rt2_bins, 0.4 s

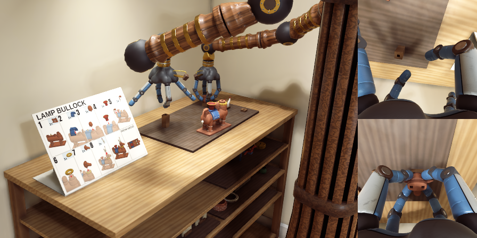R 825 -295 918, 0 0 -100, 83 -56 0, 35, tips 0 -27 177, 26 0 177, 2 27 178, -28 -1 178. L 699 119 1011, 0 0 -100, -92 40 0, 53, tips 0 36 166, 144 0 159, 0 -36 166, -146 0 158. Base. Camera -652 1270 1654, 68 -63 -37, -67 -74 2

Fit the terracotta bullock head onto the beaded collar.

0 128 128 147 128 128 128 229 128 128 128 128 128 128 128 128 129 128 129 128 128 128 128 128 128 128 185 128 128 128 128 128 128 128 128 128 128 128 128 128 128 128
